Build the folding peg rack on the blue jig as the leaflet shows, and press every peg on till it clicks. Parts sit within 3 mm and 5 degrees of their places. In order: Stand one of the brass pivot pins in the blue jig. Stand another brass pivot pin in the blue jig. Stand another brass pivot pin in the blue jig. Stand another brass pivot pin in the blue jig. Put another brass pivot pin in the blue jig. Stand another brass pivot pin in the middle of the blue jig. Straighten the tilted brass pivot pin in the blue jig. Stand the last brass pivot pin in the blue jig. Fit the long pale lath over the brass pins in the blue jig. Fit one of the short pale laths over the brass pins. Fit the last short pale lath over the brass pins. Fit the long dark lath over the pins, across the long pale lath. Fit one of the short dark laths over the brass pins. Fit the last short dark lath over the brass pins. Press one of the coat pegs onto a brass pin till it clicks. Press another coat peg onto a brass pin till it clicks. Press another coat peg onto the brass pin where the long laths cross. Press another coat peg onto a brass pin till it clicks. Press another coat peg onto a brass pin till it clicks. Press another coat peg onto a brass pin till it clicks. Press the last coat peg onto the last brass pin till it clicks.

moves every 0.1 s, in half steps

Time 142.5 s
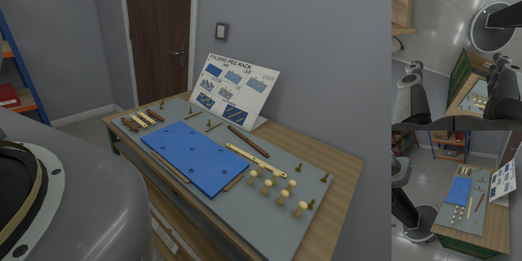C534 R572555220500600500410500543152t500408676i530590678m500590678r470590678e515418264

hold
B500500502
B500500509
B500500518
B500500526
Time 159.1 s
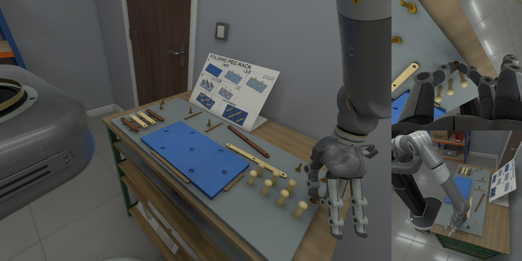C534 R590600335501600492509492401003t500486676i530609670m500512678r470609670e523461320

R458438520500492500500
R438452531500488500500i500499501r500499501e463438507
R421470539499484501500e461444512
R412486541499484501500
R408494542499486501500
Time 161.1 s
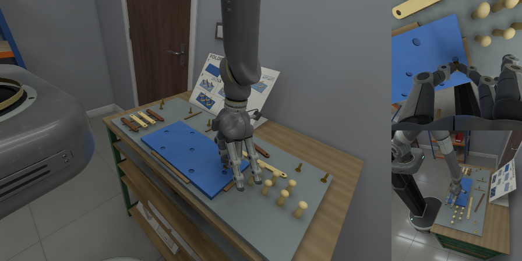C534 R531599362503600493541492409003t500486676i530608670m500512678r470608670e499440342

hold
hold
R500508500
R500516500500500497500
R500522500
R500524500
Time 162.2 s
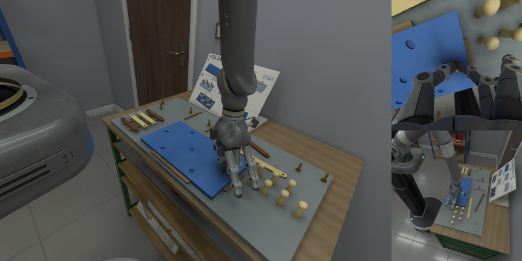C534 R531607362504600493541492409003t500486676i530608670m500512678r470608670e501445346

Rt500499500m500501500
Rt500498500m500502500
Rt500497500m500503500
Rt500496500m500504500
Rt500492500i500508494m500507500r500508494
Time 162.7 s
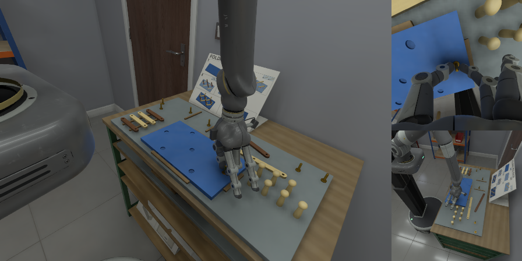C534 R531607362504600493541492409011t500482676i530608670m500516678r470608670e501445346

Rt500494500i500509494r500509494
Ri500509493r500509493
Ri500508493r500508493
Ri500505496r500509492
Ri500505496r500509493
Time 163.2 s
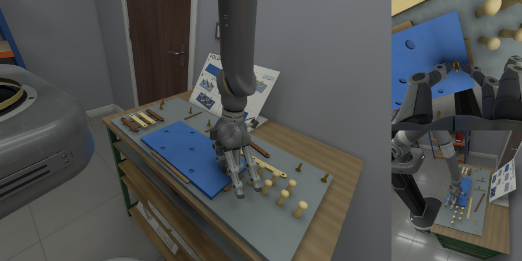C534 R531607362504600493541492409021t500477676i530617663m500521678r470618663e501445346

Ri500505496r500509492
Ri500505495r500504496
Ri500505496r500502498
Ri500505496
hold
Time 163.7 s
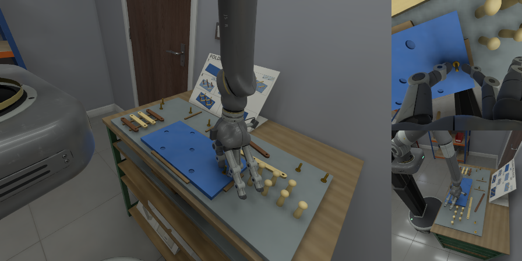C534 R531607362504600493541492409021t500477676i530623658m500521678r470625657e501445346

R501498499i500503497
R500488500i500501499
R500476500
R500460500
R504450499
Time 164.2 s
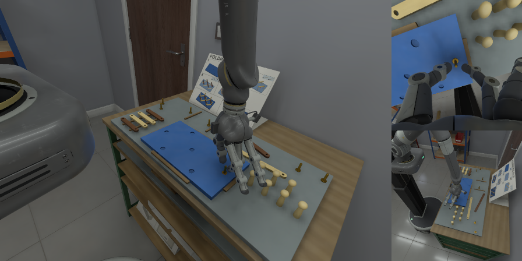C534 R532600362504600493541492409021t500477676i530625657m500521678r470625657e499441344

R524452502499496501500
R546460509499492501500
R572474512500486500500
R592484513500480500500e541522467
R600492513501476501500
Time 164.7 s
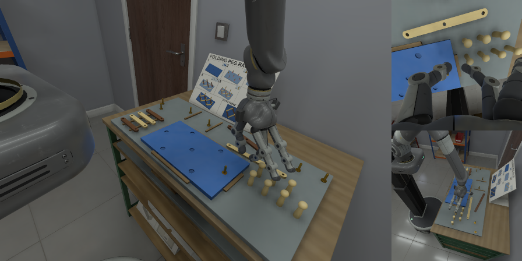C534 R550592365505600493553491416021t500477676i530625657m500521678r470625657e503439336

R606498513501476501500
R604500515500478500500
R603502516500478500500
R603502516501476499500
R604502512501478499500
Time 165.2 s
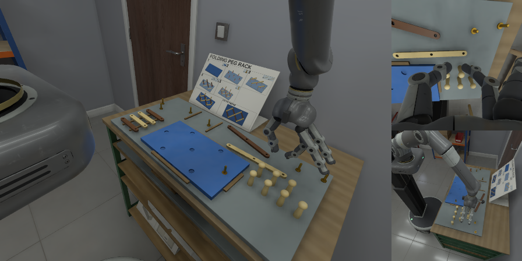C534 R576592369505600494569492428021t500477676i530625657m500521678r470625657e515454331

R602508512501478499500
R593516514501478499500
R573528511501482499500
R551536510501488499500
R525534506500494497500
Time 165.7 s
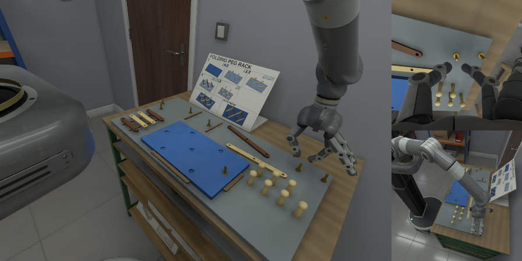C534 R599599371505600495581493442021t500477676i530625657m500521678r470625657e524475331

R510526505
R501512501
R500504500
hold
hold
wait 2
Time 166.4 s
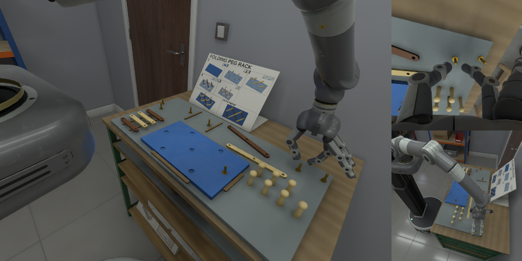C534 R600601372506600495581492442021t500477676i530625657m500521678r470625657e525478332

hold
R499508499
R499518499
R500528500
R499532501t500504500m500496500
R497528500t500505500m500495500
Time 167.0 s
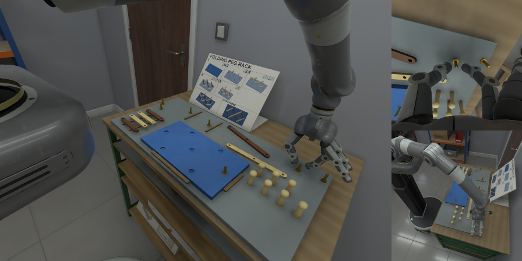C534 R600607372506600495581492442020t500477676i530625657m500521678r470625657e526482333

R500518500t500505500m500495500
Rt500505500m500495500
R500504500t500505500m500495500
Rt500505500m500495500
Rt500505500m500495500
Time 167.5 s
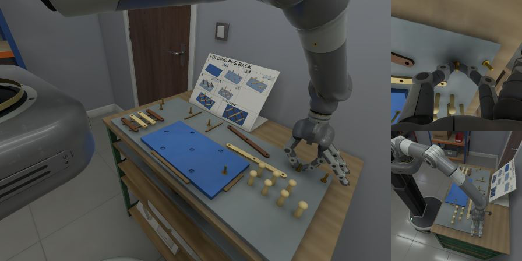C534 R600609372506600495581492442006t500484676i530625657m500513678r470625657e526484333

Rt500501499m500497499
Rt500504498i500496503m500492497r500496503
Rt500507496i500493506m500488494r500493506
Rt500508496i500493506m500487494r500492506
Rt500509496i500492506m500487494r500492506
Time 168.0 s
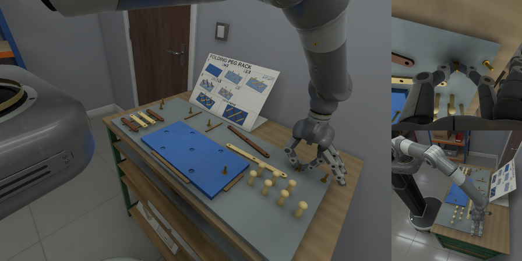C534 R600609372506600495581492442003t500486675i530618662m500512678r470617663e526484333

Rt500509497i500492506r500492506
R500498500i500492506r500492505
R501498499i500492505r500492505
Ri500492505r500492505
Ri500492505r500492505
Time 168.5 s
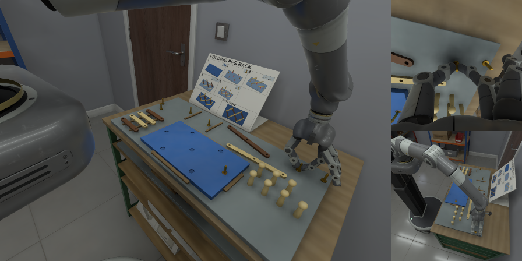C534 R600609372506600495581492442003t500486676i530606671m500512678r470605671e526484333

Rt500508497i500492505r500492505
Rr500491504
R499494499
R497482500e502486490
R491468503500498500500
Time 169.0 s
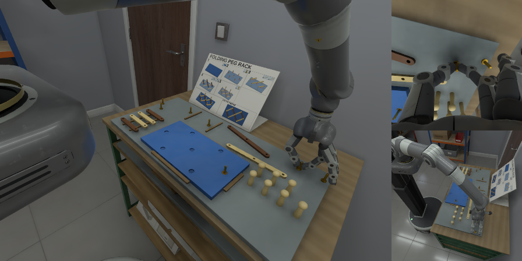C534 R599607372507600495581492442003t500486676i530599675m500512678r470595676e526483332

R476458506500494500500
R453456514500488500500
R426466520500480500500
R409480523499476501500
R403492525500476503500
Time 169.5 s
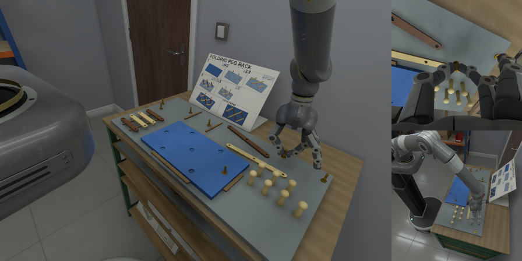C534 R584598376508600496589492454003t500486676i530599675m500512678r470595676e520464332

R403498525500476503500
R400498525499476501500
R399498527500476500500e470458517
R399500527500476500500e471464516
R402502524499478501500
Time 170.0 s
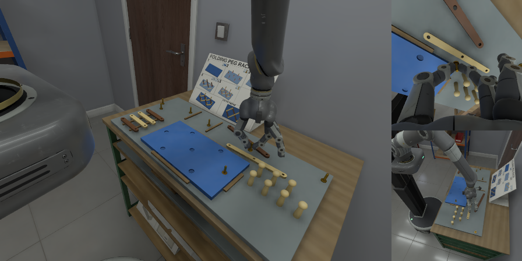C534 R553598384509600498597491479003t500486676i530599675m500512678r470595676e511451337

R403502525500478503500
R413500524501482501500
R429502518500490500500
R449504513499494501500
R466506510
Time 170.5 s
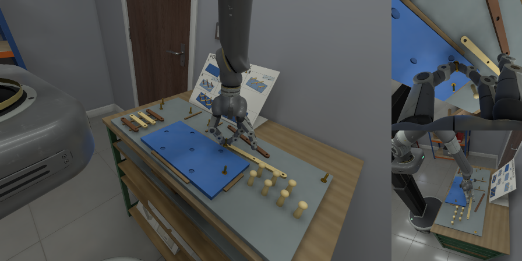C534 R534599389508600499599492490003t500486676i530599675m500512678r470595676e502446344

R481504506
hold
R499500499
hold
hold
hold
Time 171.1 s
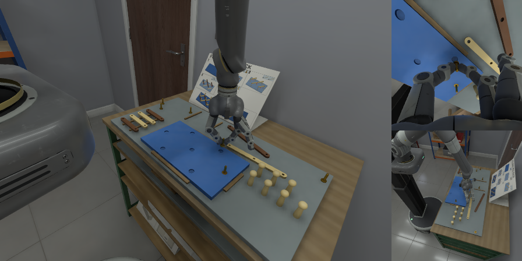C534 R532599389508600499599492490003t500486676i530599675m500512678r470595676e501446346

hold
hold
R500508500
R499516501500500497500
R497522500
R497524500
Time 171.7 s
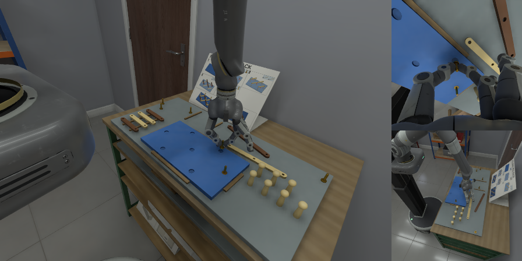C534 R532602389509600499599491490003t500486676i530599675m500512678r470595676e501448348

R500520500
R501514499
R500512500
R500510500t500506497m500490496
R500506500t500502499m500497499
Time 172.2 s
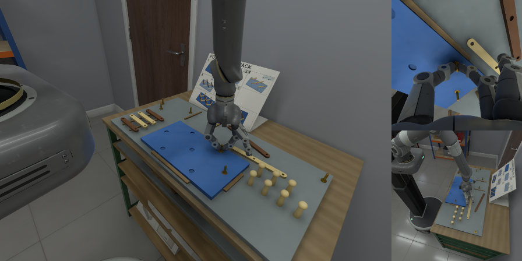C534 R532607389509600499599491490003t500486676i530599675m500512678r470595676e502451350

Rt500499500m500501500
Rt500498500m500502500
Rt500497500m500503500
Rt500496500m500504500
Rt500492500i500513492m500507500r500513493
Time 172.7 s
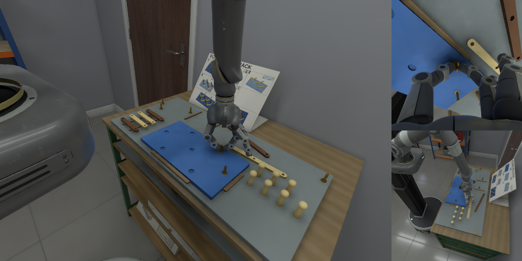C534 R532607389509600499599491490008t500483676i530599675m500515678r470595676e502451350

Rt500494500i500519488m500506500r500520489
Ri500518487r500518490
Ri500511491r500516489
Ri500505496r500511492
Ri500510491r500508494
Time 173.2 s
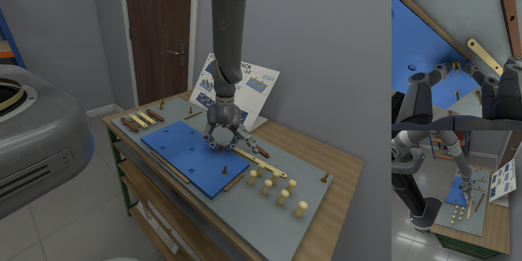C534 R532607389509600499599491490021t500477676i530616664m500521678r470621661e502451350

Ri500509492r500504497
Ri500505496
Ri500505496
Ri500503497r500501499
Ri500501499
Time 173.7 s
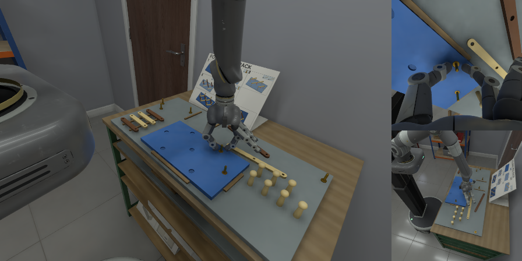C534 R532607389509600499599491490021t500476676i530623658m500521678r470624657e502451350

R500498500i500502498
R500488500
R499478501
R497474506
R497478514500498500500
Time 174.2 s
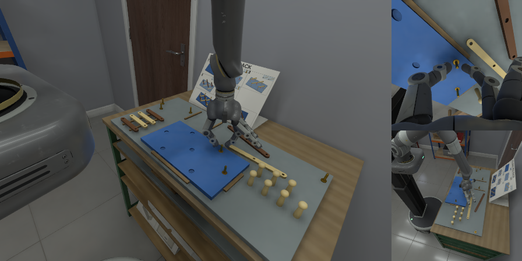C534 R531602390509600499599491491021t500476676i530623659m500521678r470625657e501448349

R496484534500494500500e499500501
R493488556500490500500e498510510
R489492576499484501500
R486496590499480501500
R486498596500478500500
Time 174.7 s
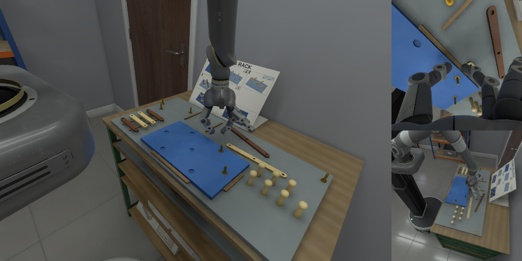C534 R528600410508600500600492505021t500476676i530623659m500521678r470625657e500452353

R484500600503476500500
R486500596501478501500
R484502591500480500500
R488502580501484499500
R488502563501488499500
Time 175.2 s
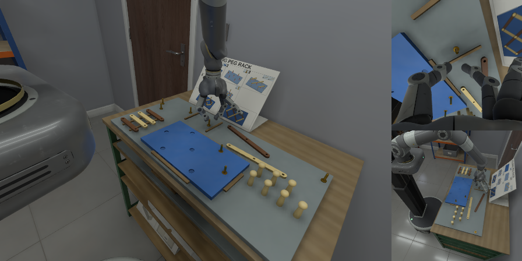C534 R524600435508600501597492523021t500476676i530623659m500521678r470625657e497463364

R493504542
R498506527501498501500
R498504513
hold
R500500500501500499500
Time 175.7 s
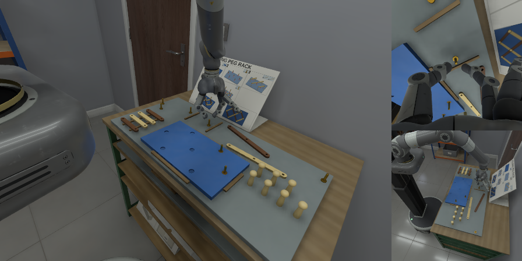C534 R523601440507600502597493525021t500476676i530623659m500521678r470625657e496468367

R501500499
hold
hold
hold
hold
R500508500
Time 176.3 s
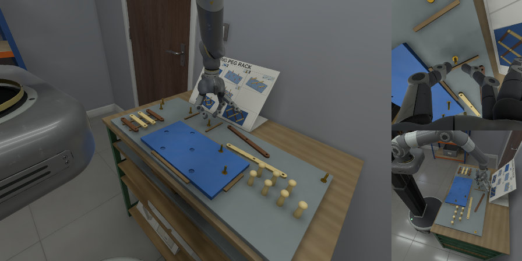C534 R524601440508600502596492525021t500476676i530623659m500521678r470625657e496468367

R500518500
R501528499
R503532497t500504500i500502498m500496500e510526505
R501526499t500505500m500495500
R500520500m500495500
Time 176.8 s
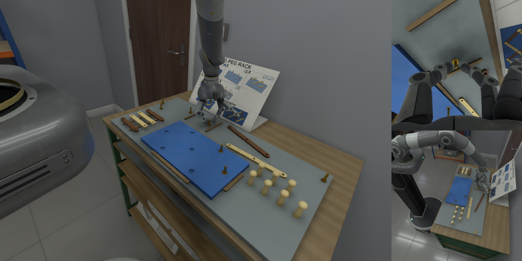C534 R524607439507600502597492525018t500478676i530623659m500519678r470625657e497473368

Rt500505500i500502498m500495500
Rt500505500m500495500
Rt500505500m500495500
Rt500505500m500495500
Rt500501500m500497499
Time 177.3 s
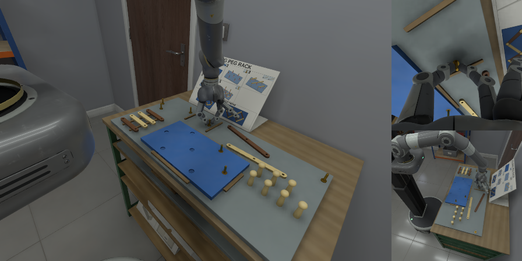C534 R524609439508600502596492525005t500485676i530622660m500513679r470625657e497474368

Rt500503498i500501499m500493496r500497502
Rt500507496i500497502m500488494r500493506
Rt500508496i500493505m500487494r500493506
Rt500508497i500493506m500488495r500492506
R499490499i500495503r500492506
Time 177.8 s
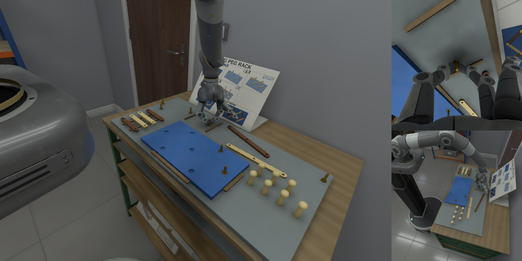C534 R524609439508600502596492525003t500485675i530612668m500511677r470617663e497474368

R497478497i500498501r500492506
R493464493i500497502r500492505
R484456483i500493504r500492505
R470460465r500492505
R456470448r500492505
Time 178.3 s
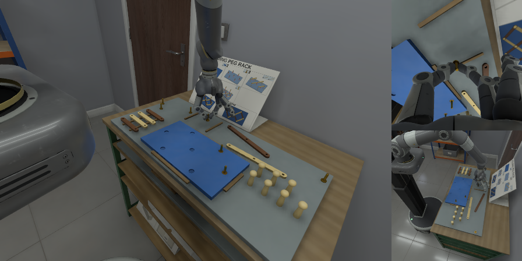C534 R520600435508600502596492525003t500485675i530604672m500511677r470605672e495463365

R447484438i500495502
R444494437e485452481
R451500445i500495502r500499500
R462502456i500495502
R474506469
